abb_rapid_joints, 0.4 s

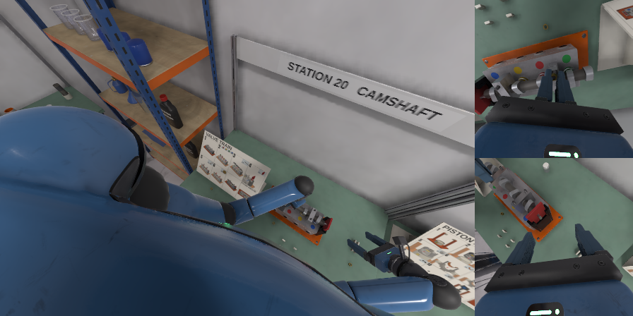R joints 56 -3 109 42 -109 92, 368 -392 206, 45 45 -77, 71 -70 0, 80. L joints -43 14 88 0 -102 10, 401 -88 151, 0 0 -100, 54 84 0, 12. Torso joints 845. Base. Camera 90 32 936, 46 24 -85, 46 -89 0
T_ROB_R: MoveAbsJ [56.1,-2.8,108.9,41.8,-109.4,92.0], vmax, fine, tool0;
T_ROB_R: g_MoveTo 80.2;
T_ROB_L: MoveAbsJ [-43.3,13.9,87.8,0.2,-101.7,10.4], vmax, fine, tool0;
T_ROB_L: g_MoveTo 12.0;
Set_torso [845.0];
Set_base [0.0,0.0,0.0];

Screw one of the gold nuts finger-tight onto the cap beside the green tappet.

T_ROB_R: MoveAbsJ [56.0,-2.6,108.8,41.8,-109.4,92.0], vmax, fine, tool0;
T_ROB_L: MoveAbsJ [-43.2,14.2,87.2,0.0,-101.4,-42.8], vmax, fine, tool0;
T_ROB_L: g_MoveTo 0.1;
Set_base [0.1,-0.1,0.0];
